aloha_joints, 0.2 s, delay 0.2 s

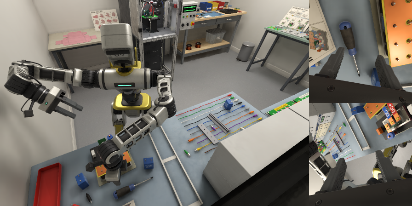R joints 148 65 -121 108 -28 74 -141, 359 -170 342, 0 71 -71, 0 -71 -71, 55. L joints 102 2 -104 53 -72 87 -40, 542 5 131, -1 0 -100, -100 0 1, 58. Torso joints 392. Base. Camera 797 152 807, -72 2 -69, 2 100 0
[1.774, 0.031, -1.810, 0.932, -1.261, 1.516, -0.707, 0.53, 2.575, 1.126, -2.120, 1.885, -0.483, 1.290, -2.454, 0.50, 0.392, 0.000, 0.000, 0.000]

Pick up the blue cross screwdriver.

[1.668, -0.087, -1.855, 0.632, -1.274, 1.478, -0.478, 0.53, 2.576, 1.127, -2.120, 1.885, -0.482, 1.290, -2.455, 0.50, 0.392, 0.000, 0.000, 0.000]
